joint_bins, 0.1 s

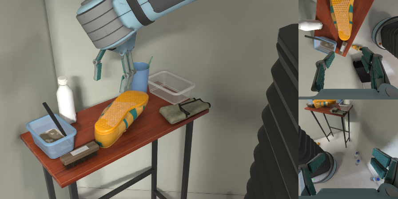R joints 26 31 36 81 -82 72, 420 -306 164, 26 73 -63, 93 -37 -4, 120. L joints -1 60 94 -129 95 -18, 292 514 246, -6 16 -99, -36 -92 -13, 77. Torso joints 502. Camera -495 345 660, 86 7 -51, 9 -100 0

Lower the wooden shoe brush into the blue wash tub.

128 128 128 128 128 128 255 130 125 120 118 129 105 163 128
